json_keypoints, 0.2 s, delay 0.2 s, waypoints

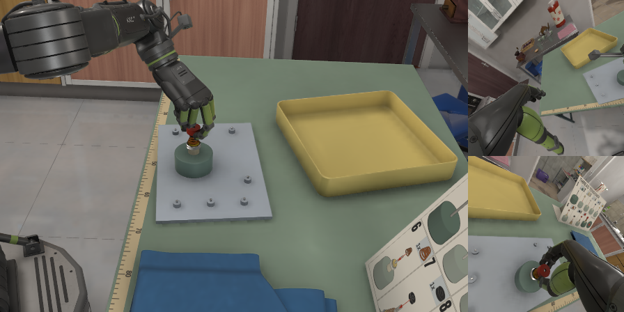R 503 -274 104, 0 1 -100, 56 -83 0, 19, tips 14 28 124, 25 63 126, 6 62 125, -10 42 56, -22 41 51. L 426 36 320, 0 0 -100, -100 0 0, 96, tips 15 12 123, 21 -106 124, 4 -106 125, -13 -107 122, -28 -104 102. Base. Camera 241 -1106 674, 31 75 -59, 93 -36 4
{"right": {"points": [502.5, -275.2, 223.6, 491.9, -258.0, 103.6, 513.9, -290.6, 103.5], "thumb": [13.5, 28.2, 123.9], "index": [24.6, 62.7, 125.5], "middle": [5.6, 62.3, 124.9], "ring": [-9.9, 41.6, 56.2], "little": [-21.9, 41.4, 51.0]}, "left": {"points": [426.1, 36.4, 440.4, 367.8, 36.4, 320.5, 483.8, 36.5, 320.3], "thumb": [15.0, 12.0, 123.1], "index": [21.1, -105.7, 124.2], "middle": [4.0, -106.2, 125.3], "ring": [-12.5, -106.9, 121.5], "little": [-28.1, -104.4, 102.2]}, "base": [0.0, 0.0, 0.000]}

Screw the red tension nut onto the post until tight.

{"right": {"points": [502.7, -275.3, 225.6, 488.4, -250.8, 105.8, 517.3, -297.8, 105.4], "thumb": [13.9, 21.8, 124.0], "index": [23.8, 72.3, 125.7], "middle": [5.7, 71.3, 124.9], "ring": [-9.9, 39.5, 61.3], "little": [-21.6, 40.4, 55.3]}, "left": {"points": [426.2, 36.3, 440.2, 368.1, 36.2, 320.3, 484.1, 36.4, 320.2]}, "base": [0.2, -0.3, 0.000]}
